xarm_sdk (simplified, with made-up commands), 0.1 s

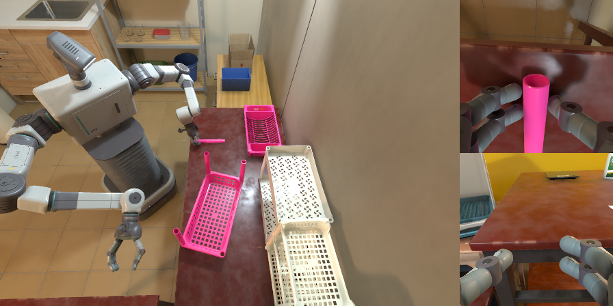R 775 -301 254, 69 -67 -26, -69 -72 1, 46, tips 0 -32 145, 12 31 147, -12 31 147. L 373 370 19, 18 16 -97, -71 71 -2, 23, tips 0 19 146, 12 -22 146, -12 -20 147. Camera 1124 -160 1138, -39 44 -81, 72 69 3
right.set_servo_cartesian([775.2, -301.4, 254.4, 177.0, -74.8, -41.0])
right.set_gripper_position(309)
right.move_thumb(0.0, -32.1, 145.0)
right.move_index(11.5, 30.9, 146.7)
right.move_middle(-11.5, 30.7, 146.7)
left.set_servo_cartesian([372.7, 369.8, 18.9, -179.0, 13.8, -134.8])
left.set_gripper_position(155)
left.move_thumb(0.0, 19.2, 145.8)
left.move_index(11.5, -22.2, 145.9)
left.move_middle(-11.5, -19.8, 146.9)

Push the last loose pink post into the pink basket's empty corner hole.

right.set_servo_cartesian([775.2, -301.2, 254.8, 176.8, -74.9, -40.8])
right.move_thumb(0.0, -31.6, 145.0)
right.move_index(11.5, 30.5, 146.6)
right.move_middle(-11.5, 30.3, 146.6)
left.set_servo_cartesian([371.0, 371.3, 15.4, -179.6, 13.8, -134.9])
left.set_gripper_position(124)
left.move_thumb(0.0, 18.2, 145.8)
left.move_index(11.5, -18.2, 146.9)
left.move_middle(-11.5, -18.8, 146.9)
